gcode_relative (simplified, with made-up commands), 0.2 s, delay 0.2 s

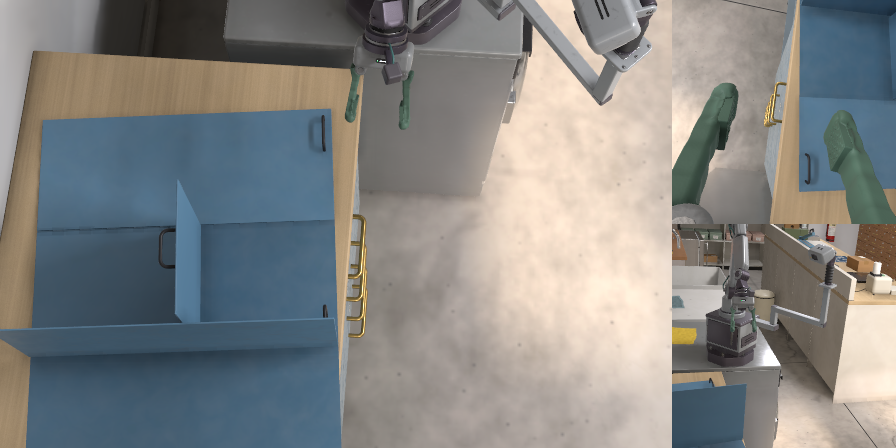R 291 256 294, 47 41 -79, 64 -76 -1, 69. Camera 750 773 1925, -17 -25 -95, -76 65 -3

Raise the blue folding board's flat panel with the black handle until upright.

G91 G1 X8.5 Y-26.3 Z-37.5 A1.6 B3.8 C2.3 S55.8
